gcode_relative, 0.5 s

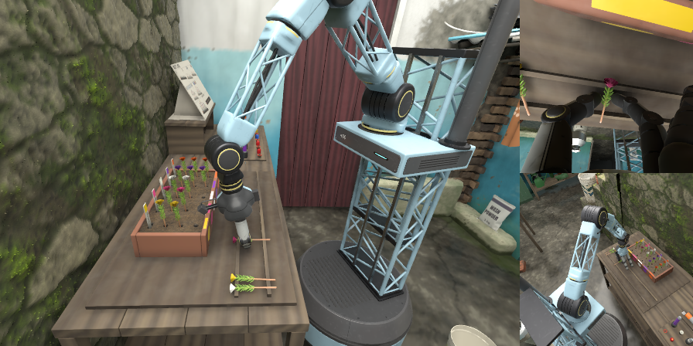R 635 171 37, -21 1 -98, -14 -99 2, 16, tips 0 -21 176, 30 125 157, 0 19 178, -30 125 157. Camera 812 753 553, -31 -84 -44, -94 33 4

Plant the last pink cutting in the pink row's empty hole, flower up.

G91 G1 X0.0 Y0.0 Z0.0 A0.0 B0.0 C0.0 S8.1
M100 (thumb) 0.0 3.1 0.3
M100 (index) 0.0 -3.9 2.8
M100 (middle) 0.0 -5.5 -0.7
M100 (ring) 0.0 -4.6 3.5
